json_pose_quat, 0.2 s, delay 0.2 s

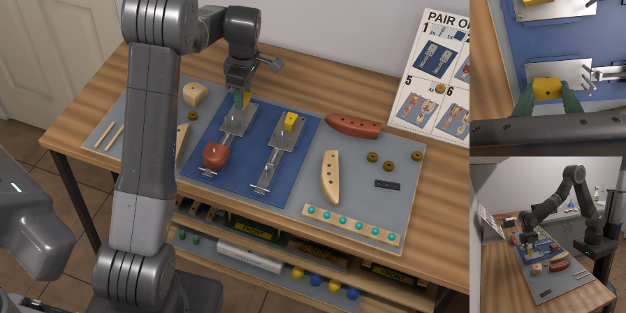R 615 -39 73, 0 0 -100, -100 10 0, 39. Base. Camera -282 -285 993, 60 18 -78, 28 -96 0
{"arm": {"position": [0.615, -0.039, 0.073], "rotation": [0.001, 0.673, -0.740, -0.002], "gripper": 0.039}, "base": [0.000, 0.000, 0.000]}

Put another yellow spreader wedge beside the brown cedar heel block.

{"arm": {"position": [0.615, -0.039, 0.063], "gripper": 0.029}}
